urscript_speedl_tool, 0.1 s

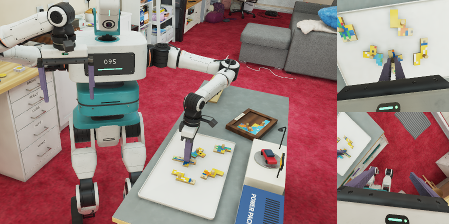R -286 478 898, 0 100 0, -96 0 -28, 128. L 136 796 1025, 0 100 0, -31 0 -95, 11. Base. Camera 825, 4 50 87, 100 -7 0

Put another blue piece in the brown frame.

speedl(in_tool([0.000, 0.000, 0.000, 0.00, 0.00, 0.00]), a=5) # right
rq_move(0) # right
speedl(in_tool([-0.002, 0.001, -0.171, 0.00, 0.00, 0.00]), a=5) # left
rq_move(254) # left
set_base([0.000, 0.000, 0.00])
